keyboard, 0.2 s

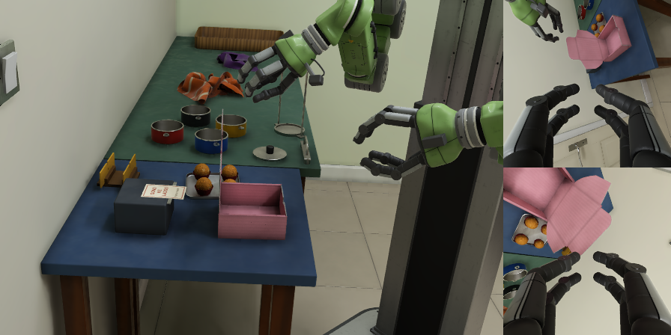R 16 349 1158, -76 65 0, -47 -54 -70, 18, tips 18 -17 146, 18 17 146, -18 17 146, -18 -17 146. L 211 352 870, -78 42 47, 36 91 -21, 23, tips 18 20 147, 18 -19 146, -18 -19 146, -18 20 146. Base. Camera 652, 2 42 91, 100 -5 0

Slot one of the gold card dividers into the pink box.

R> a37 r2 w16 k2 e3 l2 z3 thumb 0 -2 0 index 0 2 1 middle 0 1 0 ring 0 -1 0
